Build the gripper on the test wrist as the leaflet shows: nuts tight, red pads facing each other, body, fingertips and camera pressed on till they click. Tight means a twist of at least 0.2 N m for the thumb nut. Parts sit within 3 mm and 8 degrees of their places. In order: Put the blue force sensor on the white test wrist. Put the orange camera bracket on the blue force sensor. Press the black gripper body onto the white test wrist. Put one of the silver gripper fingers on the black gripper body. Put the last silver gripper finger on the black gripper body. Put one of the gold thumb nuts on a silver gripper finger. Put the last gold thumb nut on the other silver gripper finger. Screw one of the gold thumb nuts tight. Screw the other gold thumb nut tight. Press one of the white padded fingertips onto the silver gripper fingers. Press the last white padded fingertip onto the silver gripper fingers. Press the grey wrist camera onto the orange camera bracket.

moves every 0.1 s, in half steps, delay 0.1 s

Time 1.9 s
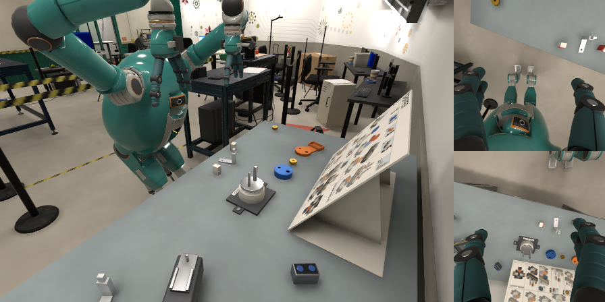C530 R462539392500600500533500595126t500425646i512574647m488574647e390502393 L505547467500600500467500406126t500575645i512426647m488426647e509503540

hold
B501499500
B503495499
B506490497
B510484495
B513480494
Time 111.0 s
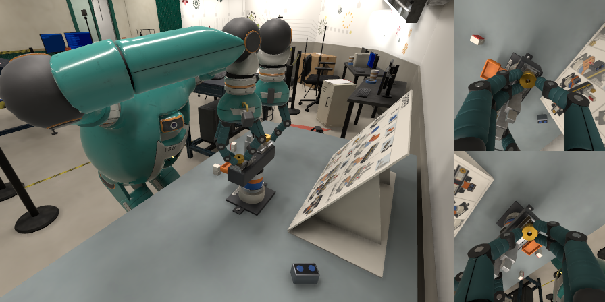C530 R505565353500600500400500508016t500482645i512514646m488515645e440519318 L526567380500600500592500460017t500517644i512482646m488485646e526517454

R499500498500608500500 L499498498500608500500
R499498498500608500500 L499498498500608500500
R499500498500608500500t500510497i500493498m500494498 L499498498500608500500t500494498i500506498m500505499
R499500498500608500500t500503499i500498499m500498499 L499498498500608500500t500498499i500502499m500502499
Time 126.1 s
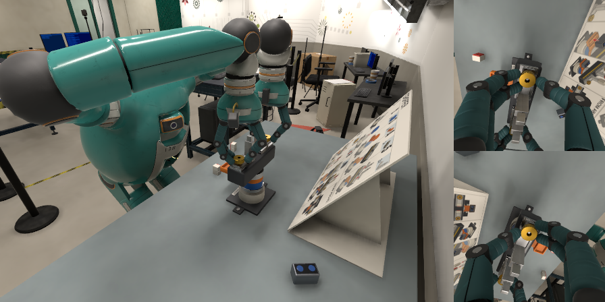C530 R505566353500600500400500494021t500479645i512516646m488517645e440519318 L526567380500600500596500474021t500519645i512479646m488482645e526517454

R500500502500438500500t500502500 L500500502500438500500
R500500502500478500500 L500500502500478500500i500502499
hold
Li500501500
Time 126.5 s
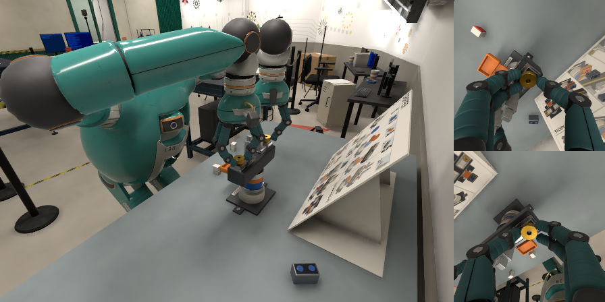C530 R505566354500600500406500467021t500479645i512517646m488518645e440520318 L526567380500600500600500501021t500519645i512480646m488482645e525516454

Ri500501500 Lt500499499
hold
R500502500t500499500i500498500m500498501 Lt500502501i500502501m500501502
Rt500504499m500499500 Li500504500
R498500500498510501500t500510497i500493498m500495499 L498502500500510500500t500502501i500501500m500499501
R500500500498546500500t500511497i500493498m500494498 L499502498500546500500t500493498i500505498m500504498
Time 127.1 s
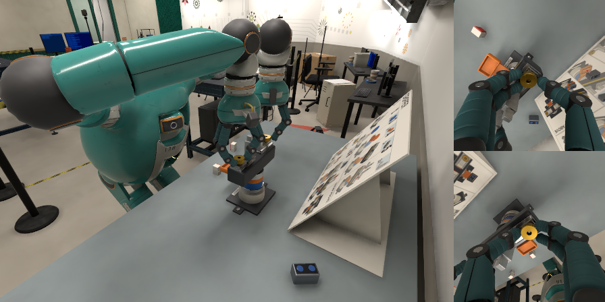C530 R505566354500600499403500474018t500480645i512516646m488515645e440520318 L526567380500600500600500494022t500521645i512482646m488482647e525516454

R500500498500582500500t500511496i500493497e495488503 L500500498500582500500t500485494i500510496m500509496
R499500498500602500500t500512496i500491497m500494498 L500500498500600500500t500483493i500513495m500512495
R497500497500608500500t500513495i500490496 L499500498500606500500t500487495i500512496m500509497
R497500497500608500500t500515494i500489496m500492497 L499498498500608498500t500491497i500510497m500506498
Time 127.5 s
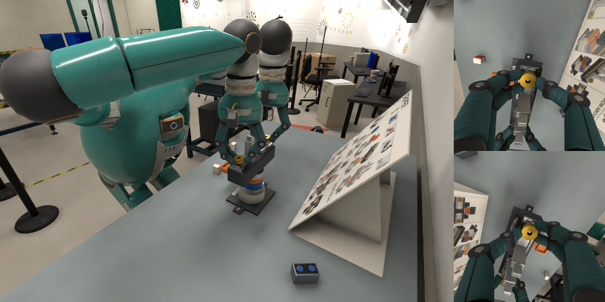C530 R505566354500600500412500547016t500481645i512515646m488514645e440518319 L526567380499600500569500428016t500516644i512482646m488485645e526519453

R497500497500606500500t500512495i500491497m500494498e493486502 L499498498500608498500t500493498i500508498m500504499
R497500497498608500500t500504498i500497499m500498499 L500500498500608500500t500498499i500503499m500502499
R497500497498594500500t500499500i500501500m500501500 L500500498500592500500t500501500i500500499m500500499
R497500497500518500500t500498500i500503500m500502500 L502500499500518500500t500502499i500500499m500499499
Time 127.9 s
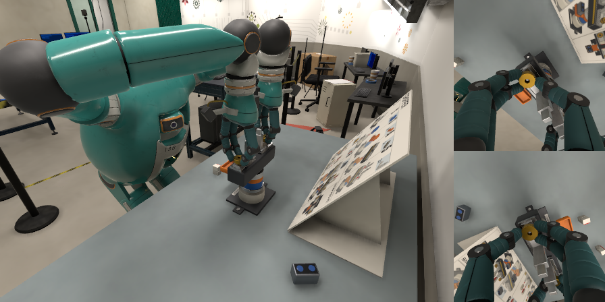C530 R505566353500600499459501591018t500481645i512515646m488516645e439515319 L525567380500600500510500401018t500517644i512480647m488484645e527521452

R500500498502438500500t500498500 L502500499500438500500t500502500
R502500500501400502500e502506499 L504500501500400500500t500501500
R502500500500394500500 L502500500500394500500m500501500
R500500502500394500500t500501500 L500500500500392500500m500502500
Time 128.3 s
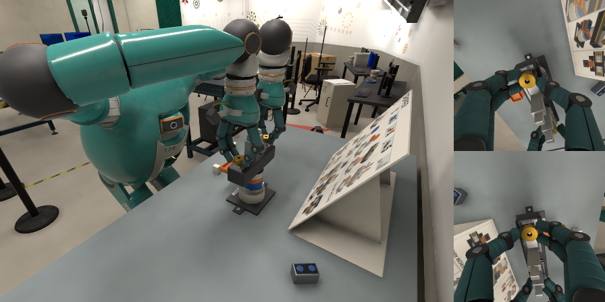C530 R505566353500600500415500552022t500479645i512518646m488517645e439517319 L526567380499600500564501423021t500519644i512480646m488482645e526520453

R500500502500392500500t500503501i500498501m500498501 L500500500500392500500t500499502i500499501m500501502
R500500502500392500500t500499501i500501501m500502501 L501500502500392500500m500502502
R500500502500400500500t500507498i500496499m500497499e502506499 L501500502500400500500t500502501m500498501e495482505
R500500502500438502500t500514494i500490496m500491497 L500500502500440500500t500494497i500506498m500504498
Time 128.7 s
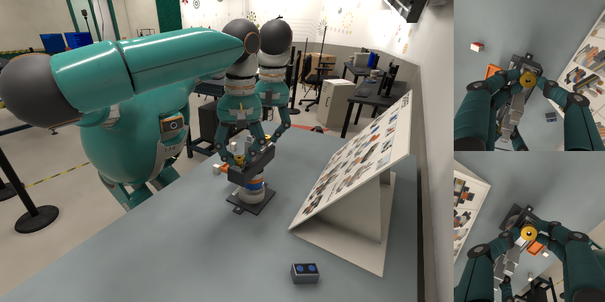C530 R505566353500600500403500477021t500479646i512517646m488517646e440520318 L526567380500600500600501492021t500519646i512479647m488483647e526517454

R500500502500486500500t500519491i500487494m500487495 L498500501500488500500t500487494i500512496m500509496
R498500500500542500500t500517492 L498498500500542500500t500479491i500517494m500516494
R499498498500584500500t500518493i500487496m500488496 L498498500500582500500t500481492i500515495m500514495
R499498498500602500500 L498498500500602500500
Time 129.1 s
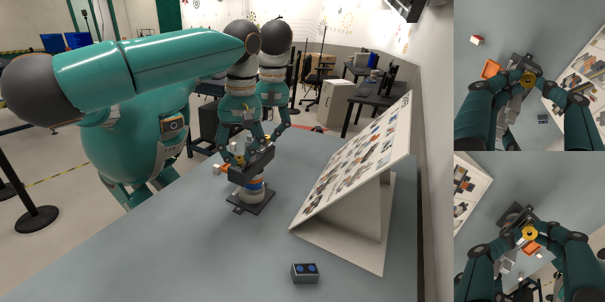C530 R505566354500600500400500498015t500482644i512514645m488514645e440519318 L526567380500600500595500470015t500516644i512482646m488487645e526517454

R499498498498604500500e493486502 L498498500500602500500m500511496
R499498498498580500500i500488495 L500498500500578498500
R499500498500552500500 L503498503500550498500i500517494m500508497
R497500497500540500500 L503500503500538500500t500485494m500505498
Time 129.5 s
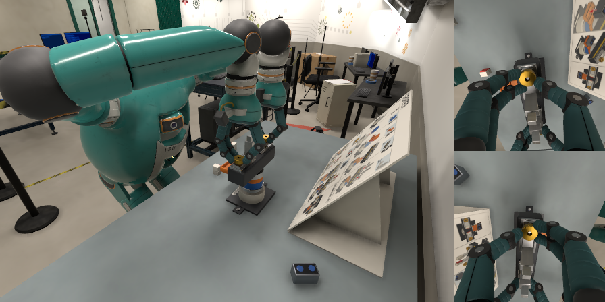C530 R505566353500600500415500553015t500482645i512514646m488515645e440517319 L525567379500600500563500422013t500515644i512480647m488490645e526519453

R500500500500490500500 L500500500500490500500
Lt500486494
hold
hold
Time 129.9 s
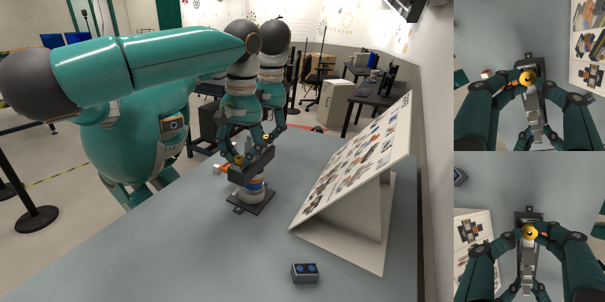C530 R505566354500600500413500550015t500482645i512515646m488514645e440518319 L525567379500600500566500425013t500515644i512480647m488490645e526519453

hold
R500498502t500512495i500491497m500492497 L503500505t500490496i500512496m500503499
R501498502500494500500t500503499i500498499m500498499 L506498508498494500500t500498499i500503499m500501500
R501498502500460500500t500499500i500501500m500501500 L506500508500460500500t500501500i500499500m500499500
R501498504500424500500t500498500i500502500m500502500 L506500508500424500500t500502500i500497500m500498500
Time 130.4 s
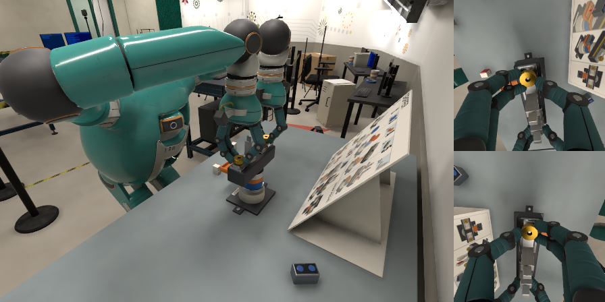C530 R505566354500600500405500531019t500480645i512517646m488515646e440518319 L525567380500600500579500439018t500518645i512480647m488487646e527519454

R499500504500408500500t500498500m500502500e500506498 L504500507500406500500t500502499i500496500m500497499
R500500502500412500500 L502500507500408500500t500501499i500498500m500499499
R500500502500444500500 L501500504500440500500i500501500
R500500500500480500500t500501500
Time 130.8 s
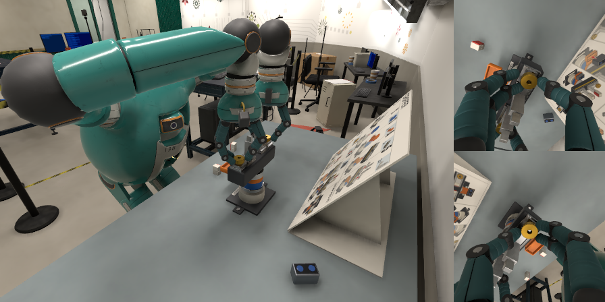C530 R505566354500600500402500482022t500479645i512518646m488517646e441520319 L526567381500600499599500486023t500520644i512478647m488484645e526517455

Lt500499500
Lm500502499
Rt500503500i500501500m500498501 L502500500t500502501i500504500m500498501
Rt500504500m500497501 Li500505500
Rt500506498i500496499m500497499 L502500499502500500500i500505500m500498501
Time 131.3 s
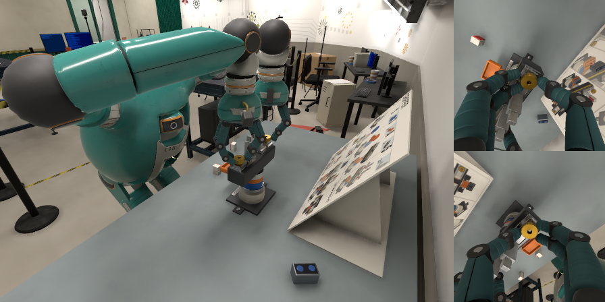C530 R505566354500600500402500481020t500480645i512519646m488516646e441520318 L526567381500600499599500487023t500521645i512481647m488483646e526517455

Rt500520491i500483494m500486494 Lt500494498i500504498m500504499
R499502498500504500500t500531483i500474489m500478489 L500500498500504500500t500478491i500515494m500517494
R499500498500516500500t500530483i500475489 L500500498500518500500t500466481i500526487m500527487
R499500496500528500500t500531481i500473487m500480490 L500500498500532500500t500468481i500527486m500528486
